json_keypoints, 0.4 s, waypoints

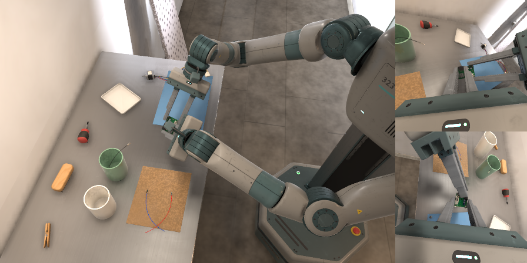R 543 -455 998, 56 11 -82, 56 -78 28, 39. L 579 -434 995, -1 -78 -63, -79 -38 48, 18. Camera 834 91 1851, -32 -45 -83, -81 58 0
{"right": {"points": [475.6, -468.1, 1096.5, 526.3, -432.4, 989.6, 559.0, -478.5, 1005.9]}, "left": {"points": [580.2, -340.9, 1070.3, 563.7, -441.3, 1004.0, 593.6, -427.0, 985.6]}}

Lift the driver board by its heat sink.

{"right": {"points": [475.5, -468.1, 1096.5, 537.0, -447.5, 995.1, 548.2, -463.3, 1000.6]}, "left": {"points": [578.0, -345.1, 1062.9, 561.7, -445.5, 996.5, 591.6, -431.1, 978.1]}}
